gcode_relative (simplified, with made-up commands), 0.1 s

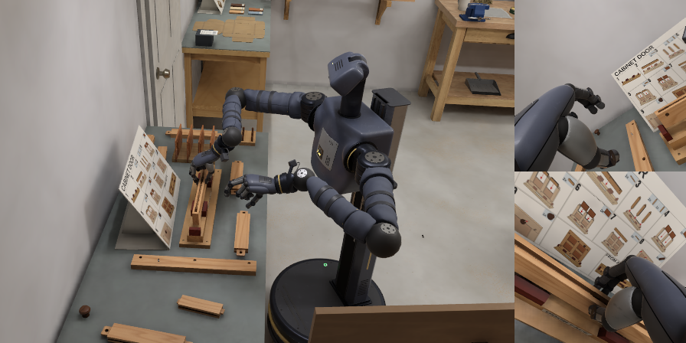R 539 -175 125, 3 -1 -100, 93 -35 3, 15, tips 15 31 124, 24 61 125, 6 61 126, -10 42 56, -22 42 51. L 500 148 270, 54 -22 -82, -76 30 -58, 66, tips 15 -6 125, 24 -87 126, 7 -87 126, -10 -40 66, -22 -39 59. Base. Camera 929 1376 1268, -30 -77 -56, -94 34 5

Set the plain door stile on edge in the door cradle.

T1 G91 G1 X0.4 Y-0.3 Z-0.3 A-0.3 B-0.6 C0.0 S0.2
T2 G91 G1 X0.0 Y0.0 Z0.0 A0.0 B0.0 C0.0 S65.8
